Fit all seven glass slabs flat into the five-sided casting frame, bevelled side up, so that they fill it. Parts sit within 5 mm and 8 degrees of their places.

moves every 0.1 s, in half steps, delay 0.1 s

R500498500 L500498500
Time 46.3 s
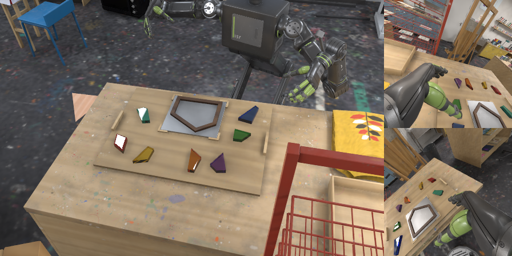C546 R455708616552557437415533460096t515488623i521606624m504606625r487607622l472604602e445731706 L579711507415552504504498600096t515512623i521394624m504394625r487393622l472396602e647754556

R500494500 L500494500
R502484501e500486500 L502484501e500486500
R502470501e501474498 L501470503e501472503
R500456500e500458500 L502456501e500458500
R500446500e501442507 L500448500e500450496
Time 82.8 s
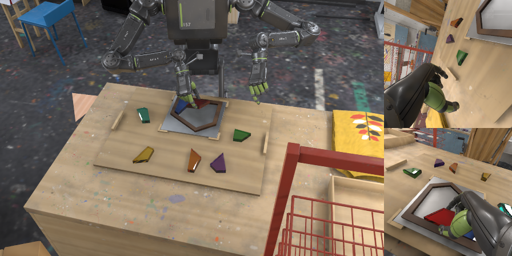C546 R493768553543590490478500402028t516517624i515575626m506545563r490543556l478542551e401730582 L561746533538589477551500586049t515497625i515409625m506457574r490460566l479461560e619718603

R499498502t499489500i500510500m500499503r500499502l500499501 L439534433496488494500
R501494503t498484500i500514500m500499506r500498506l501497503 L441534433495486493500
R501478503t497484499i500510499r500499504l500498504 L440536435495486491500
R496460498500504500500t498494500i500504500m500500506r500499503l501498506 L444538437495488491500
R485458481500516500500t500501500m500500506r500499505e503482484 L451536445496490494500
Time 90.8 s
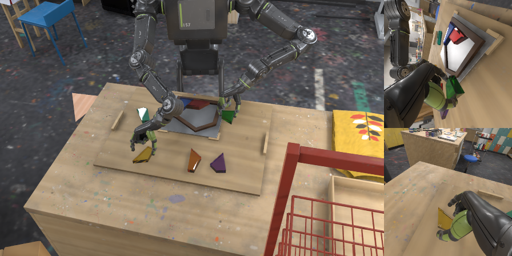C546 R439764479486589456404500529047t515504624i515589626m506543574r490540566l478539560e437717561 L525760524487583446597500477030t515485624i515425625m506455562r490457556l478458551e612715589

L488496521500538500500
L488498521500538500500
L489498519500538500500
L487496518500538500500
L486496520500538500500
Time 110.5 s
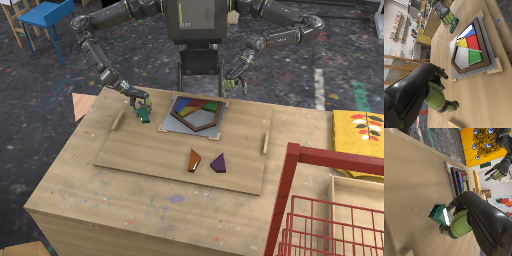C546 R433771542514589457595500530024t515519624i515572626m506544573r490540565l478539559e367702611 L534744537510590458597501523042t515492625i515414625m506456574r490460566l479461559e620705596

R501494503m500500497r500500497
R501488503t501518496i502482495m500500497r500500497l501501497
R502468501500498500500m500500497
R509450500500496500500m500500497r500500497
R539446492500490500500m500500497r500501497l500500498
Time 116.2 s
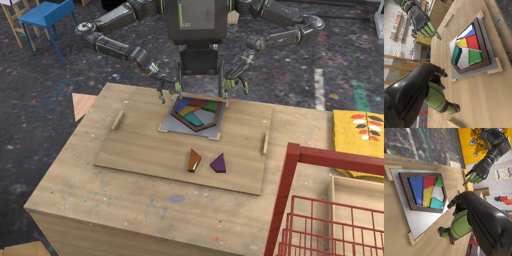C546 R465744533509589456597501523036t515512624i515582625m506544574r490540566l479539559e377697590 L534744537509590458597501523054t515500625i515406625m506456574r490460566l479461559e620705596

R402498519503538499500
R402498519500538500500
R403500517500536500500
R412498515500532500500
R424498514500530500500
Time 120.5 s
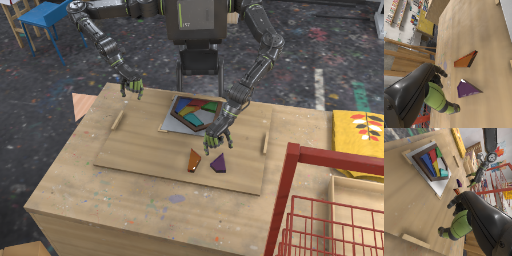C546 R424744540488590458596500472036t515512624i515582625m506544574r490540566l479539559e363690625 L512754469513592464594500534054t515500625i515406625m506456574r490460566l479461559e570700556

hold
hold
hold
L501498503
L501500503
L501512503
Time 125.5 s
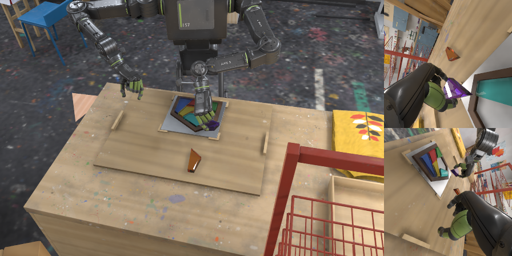C546 R424744540488590459596500472036t515512624i515582625m506544574r490540566l479539559e363690625 L504759511538592490525500597031t515486624i514423625m506455563r490457556l478458551e568704556

L490504562503462499500e457518497
L491506560502462501500e458524500
L492508552500470500500e462512499
L496510536501480498500e472498498
L499506520501488498500e484492497
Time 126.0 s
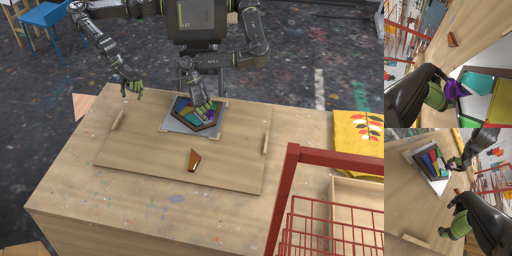C546 R424744540488590459596500472036t515512624i515582625m506544574r490540566l479539559e363690625 L502761527540592503492500600031t515486624i514423625m506455563r490457556l478458551e558707555

L501502507e492496498
Le498498499
hold
hold
L502498501498502504500
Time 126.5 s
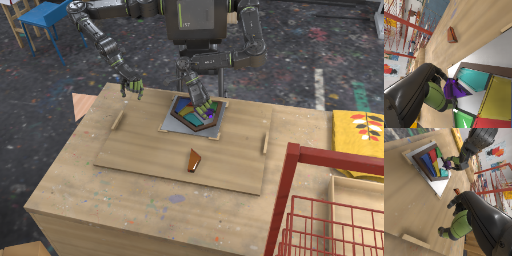C546 R424744540488590459596500472036t515512624i515582625m506544574r490540566l479539559e363690624 L501762530540591506487500599031t515486624i514423625m506455563r490457556l478458551e555707555

L502502501497502505500
L504508502
L504512502499500502500
L502516501
L502518501t499482497
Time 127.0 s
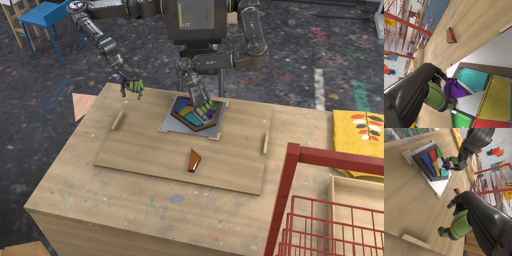C546 R424744540488590459596500472036t515512624i515582625m506544574r490540566l479539559e363690625 L501764529538592504488500599031t515486624i514423625m506455563r490457556l478458551e557708555

L502514501
L502510501
L500506500
L501504498
L501502498
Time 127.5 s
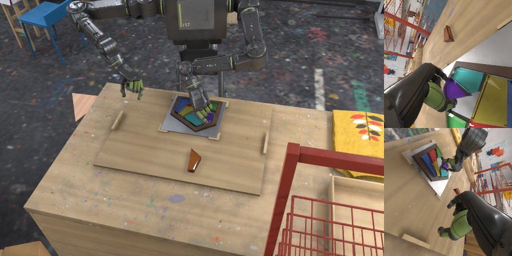C546 R424744540488590459596500472036t515512624i515582625m506544574r490540566l479539559e363690625 L501768529538593504488500599031t514485624i514423625m506455563r490457556l478458551e556710556

L501500498
hold
hold
L502496501500502500500
hold
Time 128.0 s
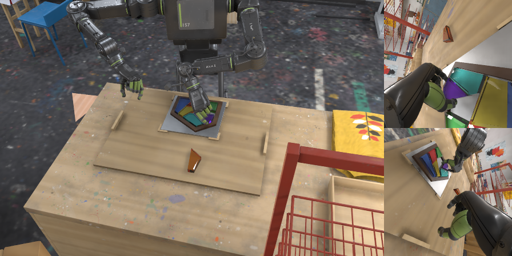C546 R424744540488590459596500472036t515512624i515582625m506544574r490540566l479539559e363690625 L501769528538593504488501599031t514485624i514423625m506455563r490457556l478458551e556710556

Rt500494500i500505500 L504498502t501489499i502511499
L504500502t500498500i500502500
Rt500495500 Lt500502500i500498500
Lt500503500i500496500
R509500495 Lt500507500i500491500m500500502r500501501l500501501
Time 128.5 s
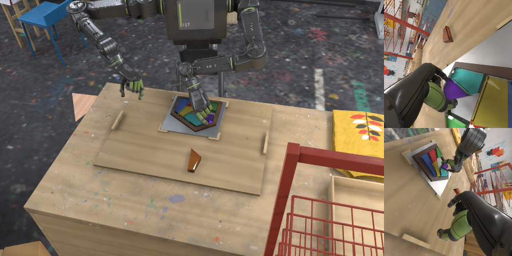C546 R424744540488590458596500472043t515507624i515587625m506544574r490540566l479539559e363690625 L501769528538592504489501599034t514487624i514422625m506455563r490457556l478458551e557710556

R526504479497500501500 L501496503t501508500i501489500m500501506r500501502l500501504
R543508461 L501488503t501505500i501490500r500502506l500501503
R561512443497500501500 L502472501t501501500i501497500m500500506r500501504l501501506
R573514433497500501500e531516404 L504456500497500505500i500501500m500500506r500503504
R576514430497500501500 L510442503496500518500i500503500r500502503l501501504
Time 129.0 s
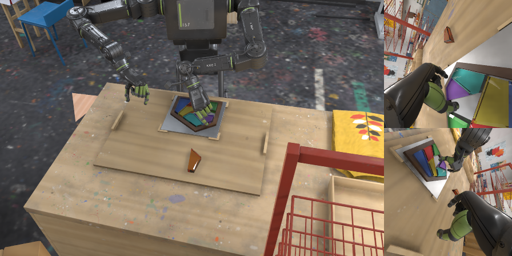C546 R432746532488590457596500472044t515506624i515587625m506544574r490540566l479539559e366693613 L501766528538592504489501599046t515494624i515410626m506456569r490459561l478460555e557709556

R577512429495500502500 L517434506498500528500m500500503r500501503l500500502e557472501
R577514429 L526436510498500532500l500500501
R575516432496500500500 L536442513497500534500m500500501l500500501
R574514431496500500500 L547450514496500536500r500499502
R574514430495500502500 L557460516497500534500
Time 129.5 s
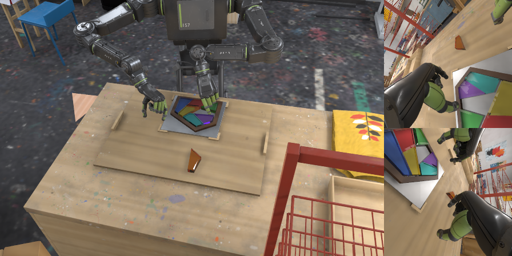C546 R452751512487588455596500472044t515506624i515587625m506544574r490540566l479539559e379698588 L506751529515599501489501599044t515494624i515413626m506456574r490461564l478461559e573703557

R574514430 L562472519497500534500
R574516430496500500500 L566480519497500534500
R574516430496498500500 L570490521497500534500e610500585
R574516430495498502500 L570494521497500534500e606494596
R572516430495500502500 L566498521495500533500
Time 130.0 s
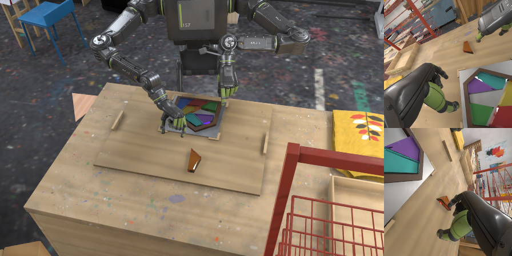C546 R471756492486587453596500473044t515506624i515587625m506544574r490540566l479539559e399703570 L521744533483598498489500599044t515494624i515413626m506456574r490460566l479461560e602704573

R567520435496500500500 L559500520497500530500
R557520443494500499500 L544500515498500521500
R544522455 L527498509498500513500
R526520470 L509498504499500506500
R512514484 L499498502499500502500
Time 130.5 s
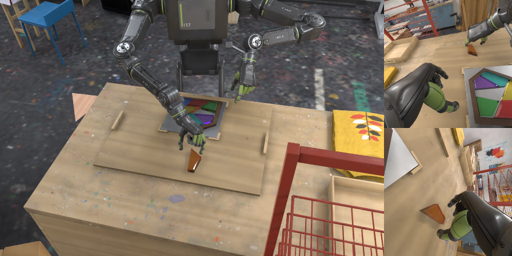C546 R488761475486586450596500473044t515506624i515587625m506544574r490540566l479539559e423707560 L534744537460592496489500599044t515494624i515413626m506456574r490460566l479461560e620702596

R503506495
hold
hold
hold
hold
hold
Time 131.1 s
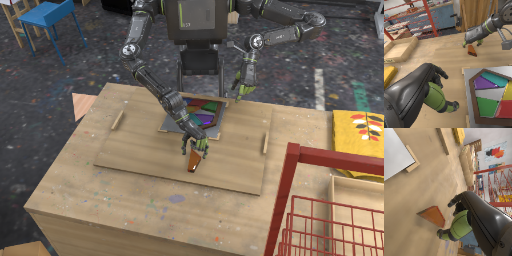C546 R490763472486585450596500473044t515506624i515587625m506544574r490540566l479539559e428709560 L534744537460591496489500599044t515494624i515413626m506456574r490460566l479461560e621701597

R495498502 L496498500
hold
hold
hold
R499510502t500506500i500495500
R499522502500498500500e513510502
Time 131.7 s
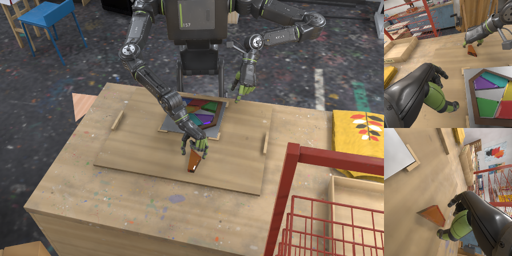C546 R490764472486585450596500473044t515506624i515587625m506544574r490540566l479539559e427709560 L534744537460591496489500599044t515494624i515413626m506456574r490460566l479461560e621702596

R498528504t500506500e513510500
R496524503t500504500i500495500
R498518504t500503500i500495500
R498512504t500503500i500495500
Rt500503500i500495500
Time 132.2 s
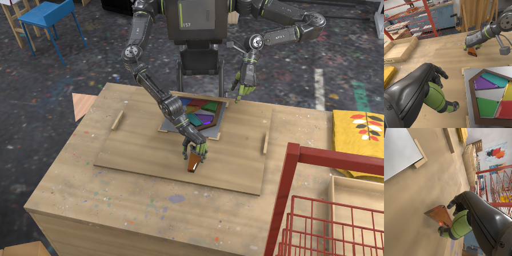C546 R490770472486585450596500473033t515514624i515579625m506544574r490540566l479539559e430711560 L534744537460591496489500599044t515494624i515413626m506456574r490460566l479461560e621702596

Rt500504500i500495500
Rt500504500i500495500
Rt500504500i500495500
Rt500504500i500495500
Rt500504500i500499500
